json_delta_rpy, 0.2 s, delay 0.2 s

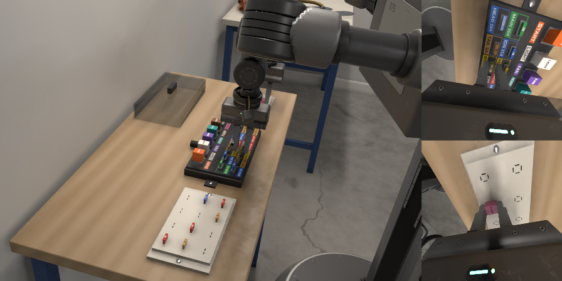R 371 -272 39, 0 0 -100, 96 -27 0, 25. L 447 19 48, 0 0 -100, 96 -26 0, 16. Camera 551 938 639, -2 -85 -53, -100 -1 7

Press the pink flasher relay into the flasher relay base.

{"right": {"position": {"x": 7.2, "y": 9.1, "z": 19.6}, "grip": 0.00}, "left": {"position": {"x": 2.8, "y": 11.7, "z": 14.2}}}
